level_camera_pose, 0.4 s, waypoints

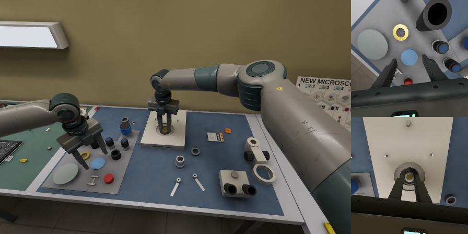R -51 542 537, 0 100 0, 97 0 -26, 28. L -324 539 365, 0 100 0, 58 0 82, 74. Base. Camera 579, 0 66 75, 100 0 0
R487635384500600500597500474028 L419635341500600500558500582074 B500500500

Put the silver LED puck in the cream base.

R487637384500600500597500474000
